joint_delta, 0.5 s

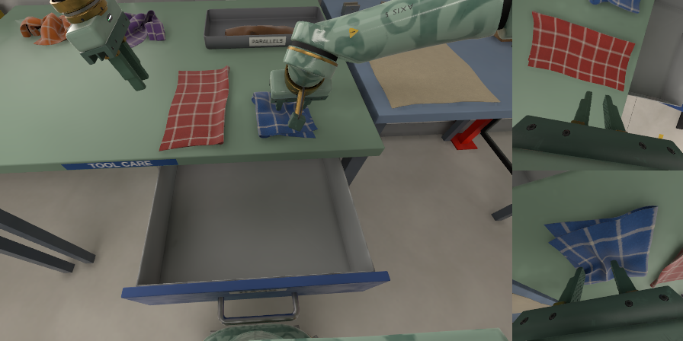R joints 120 21 -124 96 -124 64 -115, 612 -108 891, 47 -1 -88, -2 100 -2, 47. L joints 115 37 -102 77 -97 95 -80, 596 201 981, 1 -24 -97, -100 -2 0, 22. Torso joints 249. Base. Head -3 56. Camera 176 -4 1271, 56 -3 -83, -5 -100 0

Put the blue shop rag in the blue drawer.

R526487519450575557477500 B500500500
